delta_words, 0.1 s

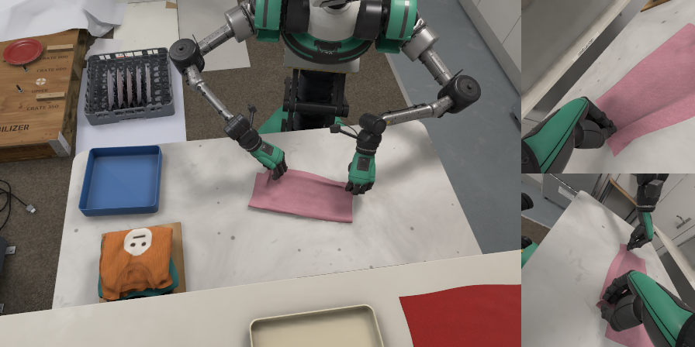R 54 1080 701, 0 100 -1, 97 -1 -25, 7, tips 16 41 121, 21 61 124, 4 64 124, -12 64 122, -27 66 110. L 300 1071 624, 0 100 0, 20 0 98, 0, tips 14 -51 122, 22 -50 126, 3 -47 125, -13 -47 121, -27 -49 110. Base. Camera 1093, 1 85 53, 100 -2 0

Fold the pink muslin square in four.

R left 1 down 3 tipaway 0 open 7t499493502i500502501m500500500r500497500l500497500 L down 1t505476486i497518491m501508496r500500500l500500500
